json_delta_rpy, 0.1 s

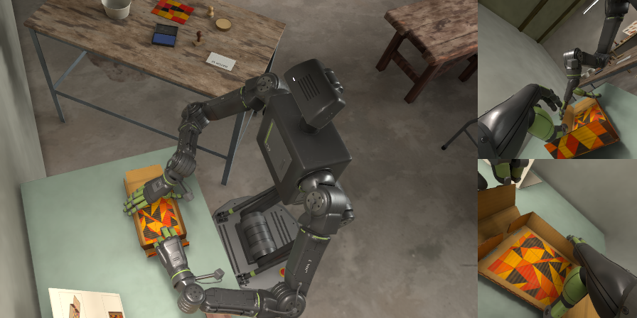R 478 -34 32, -5 1 -100, 100 8 -5, 96, tips 15 -38 105, 25 146 94, 4 155 97, -16 147 94, -31 125 83. L 480 131 128, 9 -70 -71, -9 71 -70, 34, tips 15 -21 125, 24 -70 125, 6 -70 125, -10 -40 66, -22 -39 59. Base. Camera 601 602 1371, -29 -47 -83, -94 32 15

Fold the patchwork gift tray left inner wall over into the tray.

{"right": {"index": {"index_x": -0.7, "index_y": -3.2, "index_z": 2.7}, "middle": {"middle_x": 0.0, "middle_y": -4.7, "middle_z": 2.9}, "ring": {"ring_x": 0.4, "ring_y": -1.7, "ring_z": 1.1}}, "left": {"position": {"x": -1.0, "y": 16.7, "z": -14.8}, "grip": 0.34}}
